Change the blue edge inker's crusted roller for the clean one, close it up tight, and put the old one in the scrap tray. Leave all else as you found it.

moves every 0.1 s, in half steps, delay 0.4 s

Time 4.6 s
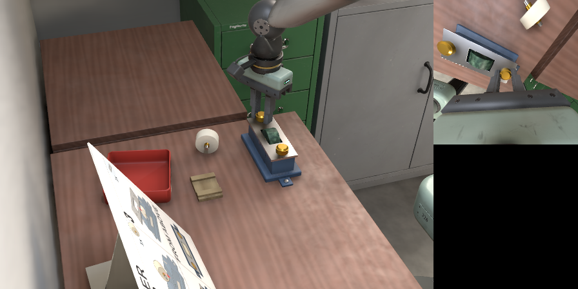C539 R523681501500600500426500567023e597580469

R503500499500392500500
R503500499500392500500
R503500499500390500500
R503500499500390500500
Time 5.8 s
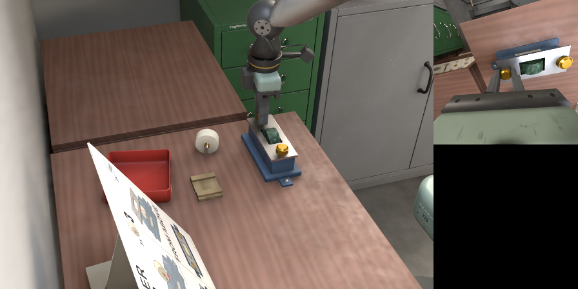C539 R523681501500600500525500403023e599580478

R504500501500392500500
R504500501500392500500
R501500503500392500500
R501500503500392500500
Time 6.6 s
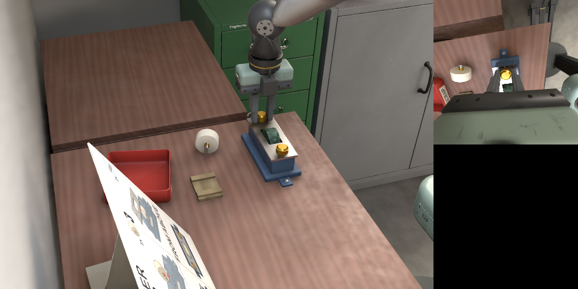C539 R523681500500600500598500522023e602581485

hold
R501500503500502500512
hold
R500500500
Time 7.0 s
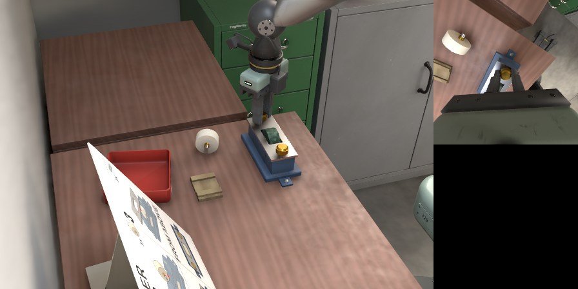C539 R523681501500600500563500578023e603581487

hold
R500500500500510500500
R500500500500548500500
R500500500500584500500
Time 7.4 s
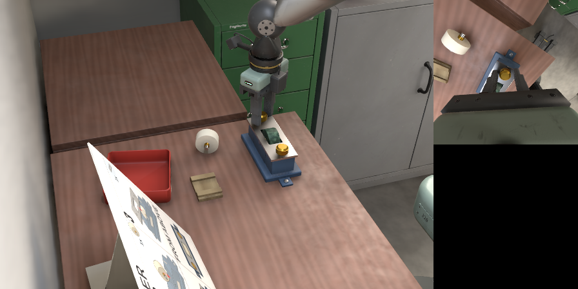C539 R523681501500600500563500578035e603581487

R500498500500598500500
R500500500500602500500
R500500500500602500500
R500500500500602500500
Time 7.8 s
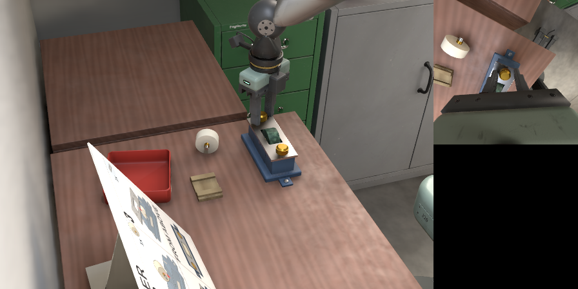C539 R523681501500600500575500566035e602581486

R500500500500602500500
R500500500500602500500
R500500500500602500500
R500500500500602500500
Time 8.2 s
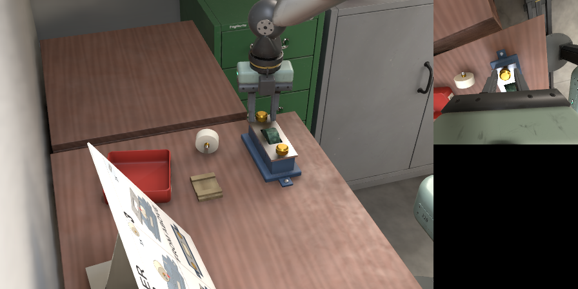C539 R523681501500600500600500496035e602580483

R500500500500602500500
R500500500500602500500
R500500500500602500500
R500500500500602500500e497500495
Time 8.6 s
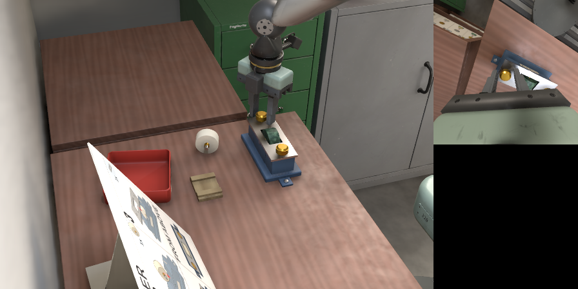C539 R523681501500600500568500426035e601580479

R500500500498602499500
R500500500498602499500
R499500497500602500500
R500500500500602500500
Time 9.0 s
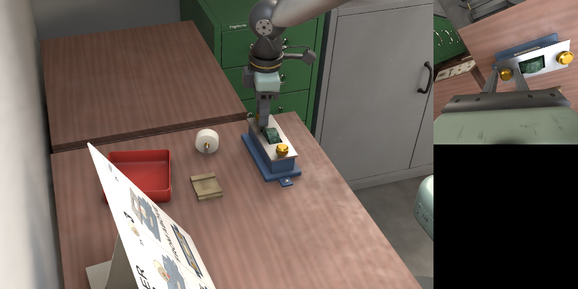C539 R523681501500600500496500400035e600580476

R500500500500602500500
R500500500500602500500
R500500500500602500500
R500500500500602500500
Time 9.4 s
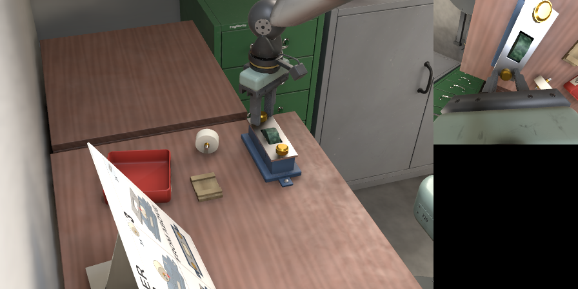C539 R523681501500600500433500426035e599580474

R500500500500602500500
R500500500500602500500
R500502500500602500500
R500502500500600500500
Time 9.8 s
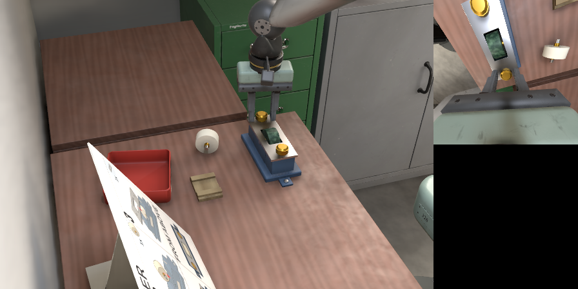C539 R523681501500600500400500505035e598580471

R500500500500600500500
R500500500500592500500
R500500500500554500500
R500500500500518500500
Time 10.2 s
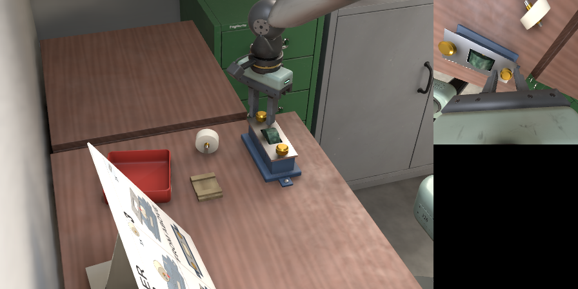C539 R523681501500600500433500574035e597580468

hold
hold
R500500500500498500465
hold
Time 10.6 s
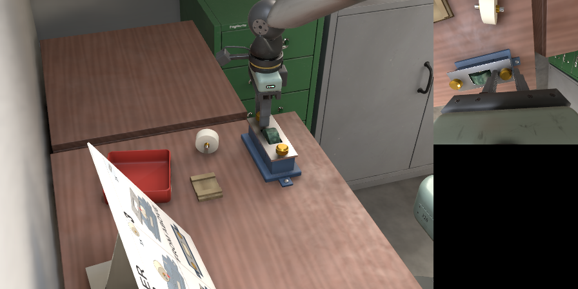C539 R523681501500600500488500599035e596581465

R500500500500500500500
hold
R500500500500490500500
R500500500500452500500
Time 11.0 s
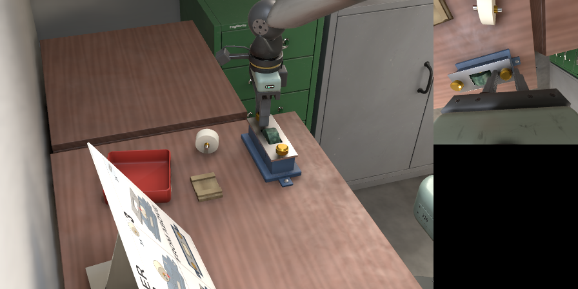C539 R523681501500600500489500599024e595581465

R500500500500416500500
R500500500500400500500
R500500500500398500500
R501500498500398500500
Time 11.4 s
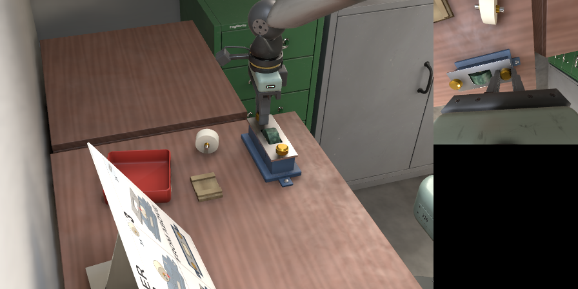C539 R523681501500600500481500598023e596581465

R501500498500398500500
R501500498500398500500
R503500499500398500500e509496519
R503500499500398500500
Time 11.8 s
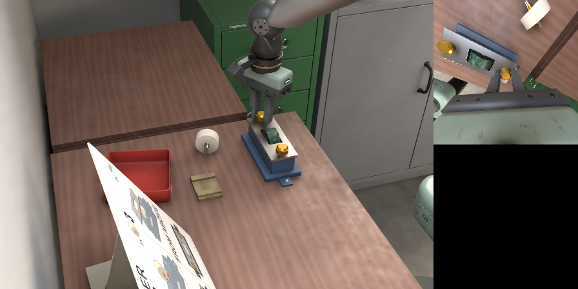C539 R523681501500600500425500566023e597580468

R503500499500398500500
R503500499500398500500
R503498499500398500500
R503498499500398500500
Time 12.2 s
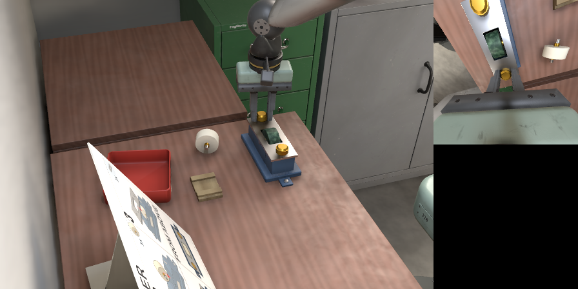C539 R523681501500600500400500494023e598580472

R504498499500396500500
R504498499500398500500
R504498499500398500500
R504498499500398500500
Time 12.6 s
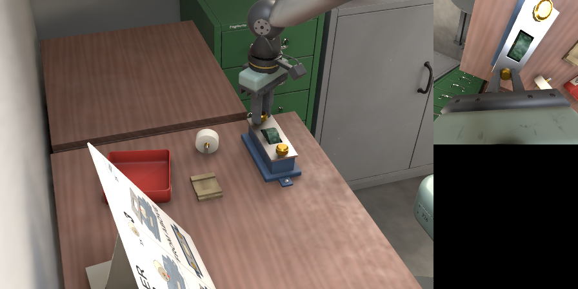C539 R523681501500600500433500425023e599580475

R504498499500398500500
R504498501500398500500
R504498501500398500500
R504498501500398500500
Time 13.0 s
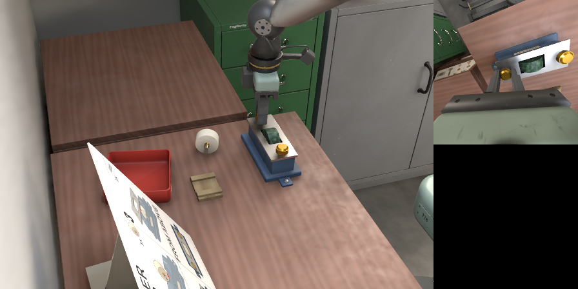C539 R523681501500600500506500400023e600580477

R504498501500398500500
R504498501500398500500
R504498501500398500500
R503498503500398500500e509502519
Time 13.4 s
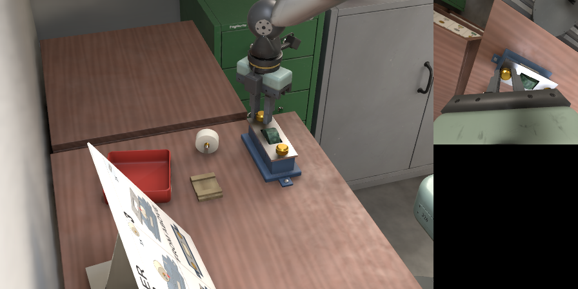C539 R523681500500600500581500441023e600580480

R501498503500398500500
R501498503500398500500
R501498503500408500500
R501498503500446500500
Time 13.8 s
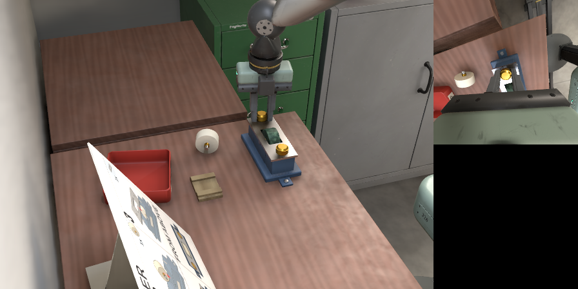C539 R523681500500600500599500516023e601580483

hold
hold
R502498501500500500512
hold
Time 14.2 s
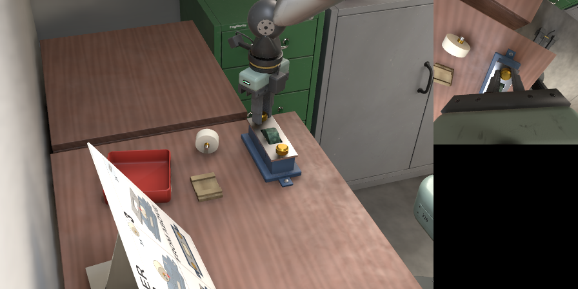C539 R523681501500600500565500576023e602581487

R500500500500502500500
R500502500500528500500
R500500500500570500500
R500498500500596500500
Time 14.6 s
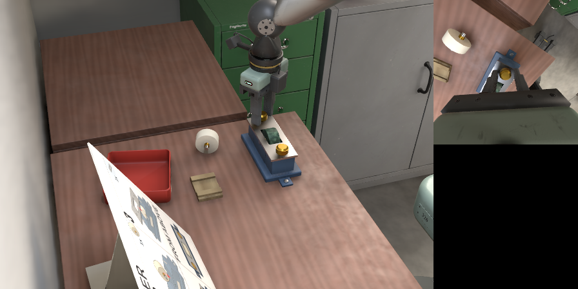C539 R524681501500600500562500578035e603581487

R500500500500602500500
R500500500500602500500
R498500499500602500500
R498500499500602500500
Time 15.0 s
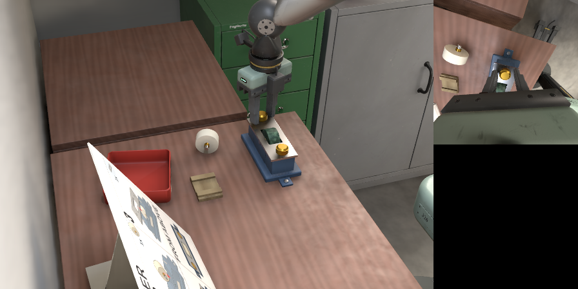C539 R524681501500600500585500552035e602581486

R500500500500602500500
R500500500500602500500
R500500500500602500500
R500500500500602500500
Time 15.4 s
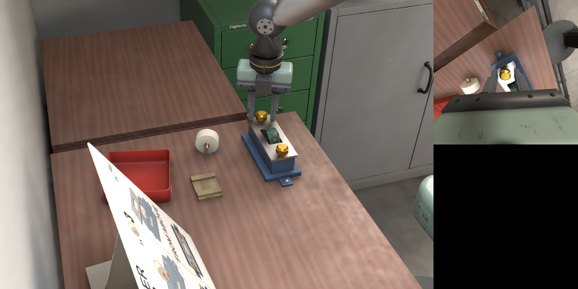C539 R523681501500600500597500476035e602580482

R500500500500602500500
R500500500500602500500
R500500500498602499500
R502500501498602499500
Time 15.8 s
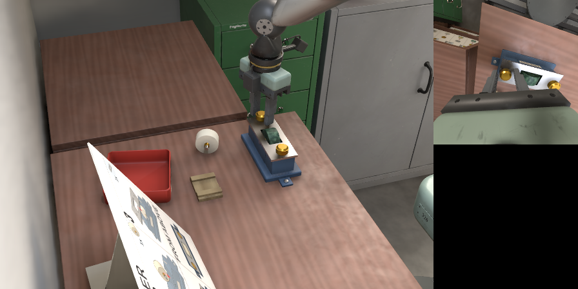C539 R523681501499600500552500414035e601580479

R500500500500602500500e497500495
R500500500500602500500
R500500500500602500500
R501500498500602500500
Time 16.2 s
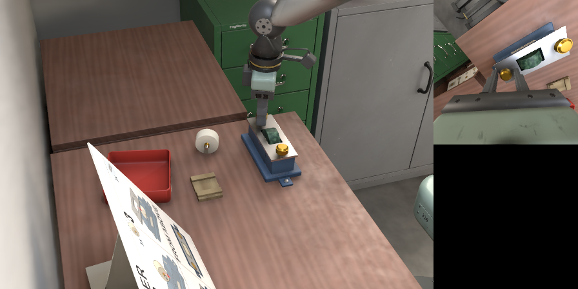C539 R523681501500600500476500403035e600580476

R500500500500602500500
R499500502500602500500
R500500500498602499500
R500500500498602499500
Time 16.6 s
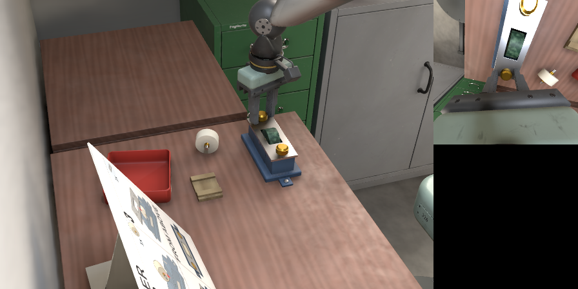C539 R523681501500600500414500448035e599580474

R500500500500602500500
R500500500500602500500
R500500500500602500500
R500502500500602500500
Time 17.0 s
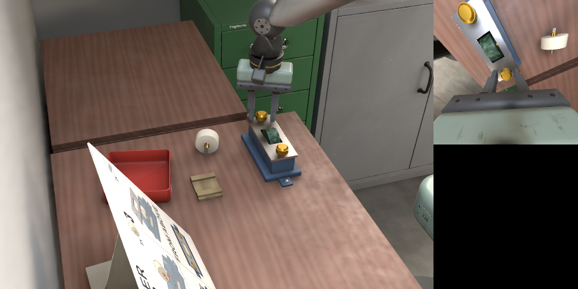C539 R523681501500600500403500524035e598580471

R500502500500600500500
R500500500500574500500
R500500500500532500500
R500500500500508500500
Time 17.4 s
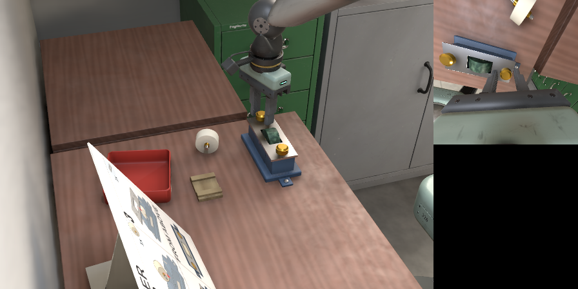C539 R523681501500600500448500586035e597580468

hold
hold
R500500500500498500465
hold
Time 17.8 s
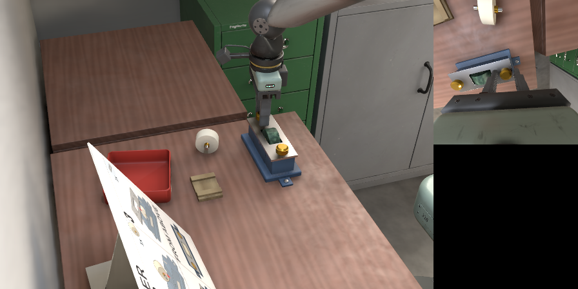C539 R523681501500600500489500599035e596581465

hold
hold
R500500500500490500500
R500500500500452500500
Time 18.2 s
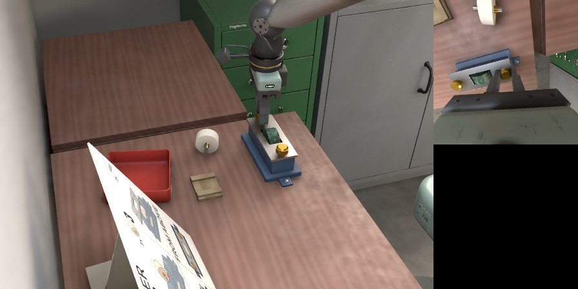C539 R523681501500600500489500599024e596581465

R500500500500416500500
R500500500502400501500
R500498500502398501500
R501498498500398500500
R501498498500398500500
